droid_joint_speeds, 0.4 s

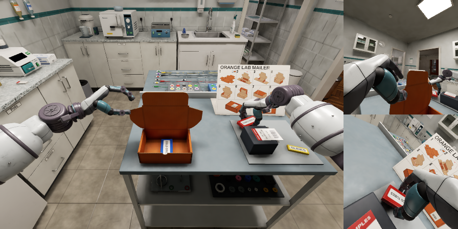R joints 67 47 -34 80 59 -63 -12, 856 -418 903, 5 -10 -99, 91 42 0, 50, tips 21 20 153, 30 90 155, 6 91 154. L joints 57 58 -38 103 141 -23 -37, 742 182 1086, 18 -86 -47, -75 19 -63, 40, tips 21 -28 153, 30 -88 154, 6 -88 155. Torso joints 481. Base. Head 0 38. Camera 202 0 1456, 79 0 -62, 0 -100 0

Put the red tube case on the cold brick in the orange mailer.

[0.17, 0.05, 0.04, 0.15, 0.09, -0.28, 0.02, 0.71, 0.000, 0.000, 0.000, 0.000, 0.000, 0.000, 0.000, 0.000, 0.000, 0.00, 0.00, 0.00, 0.00, 0.00, 0.00, 0.00, 0.67, 0.000, 0.000, 0.000, 0.000, 0.000, 0.000, 0.000, 0.000, 0.000, 0.000, 0.000, 0.000, 0.000, 0.00, 0.00]
